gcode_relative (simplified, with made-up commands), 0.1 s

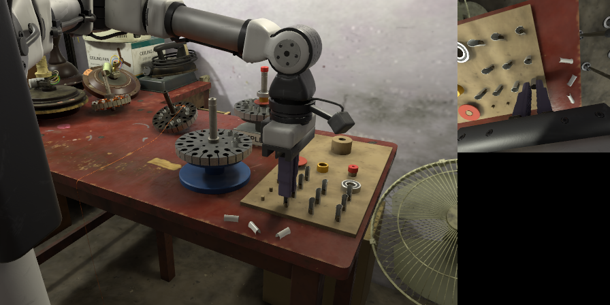R 559 -248 47, 0 -1 -100, -98 22 0, 10. Base. Camera 9 -319 354, 87 28 -41, 30 -95 -1

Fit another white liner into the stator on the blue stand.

G91 G1 X2.1 Y5.9 Z16.9 A0.0 B0.0 C3.0 S9.2
